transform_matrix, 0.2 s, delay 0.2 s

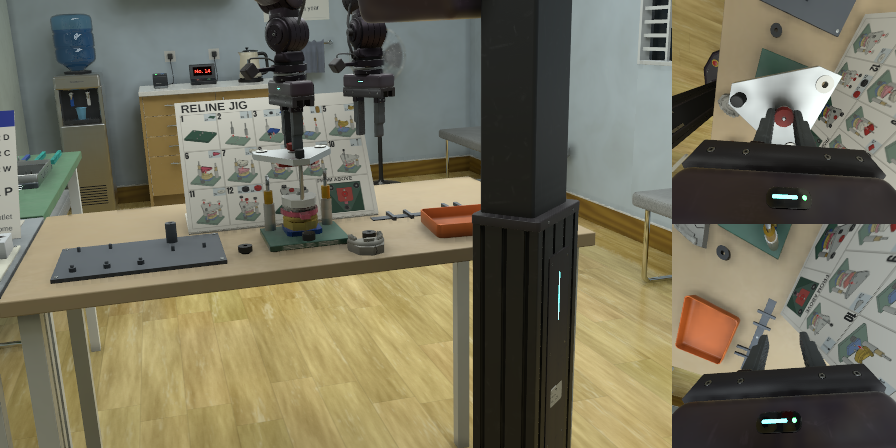R 356 -222 191, 0 1 -100, 99 -12 0, 44. L 378 4 196, 0 0 -100, 92 -39 0, 26. Base. Camera -602 1089 413, 61 -75 -26, -78 -62 -5
right matrix: 0.123 0.992 0.003 0.356 0.992 -0.123 0.010 -0.222 0.010 0.002 -1.000 0.191; gripper: 0.044
left matrix: 0.386 0.922 0.000 0.378 0.922 -0.386 0.005 0.004 0.004 -0.002 -1.000 0.196; gripper: 0.026
base: 0.000 0.000 0.000

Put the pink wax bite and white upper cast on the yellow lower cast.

right matrix: -0.251 0.968 -0.001 0.353 0.968 0.251 -0.001 -0.258 0.000 -0.001 -1.000 0.196
left matrix: 0.387 0.922 -0.002 0.373 0.922 -0.387 0.002 -0.004 0.001 -0.003 -1.000 0.173; gripper: 0.000
